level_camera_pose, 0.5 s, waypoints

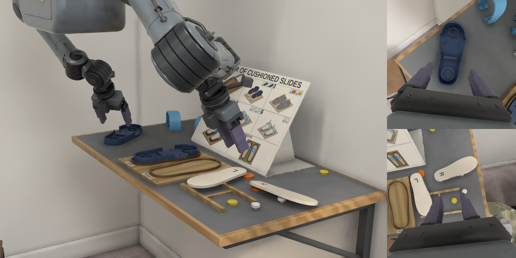R 110 401 1330, 40 88 24, 53 0 -85, 42. L -260 482 1858, 17 85 50, 94 1 -34, 86. Base. Camera 1361, 0 26 96, 100 -1 0
R527600583540588524553500415042 L435620715517585550594501466086 B500500500

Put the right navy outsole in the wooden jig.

R528600582 L435623716517585550595500468086
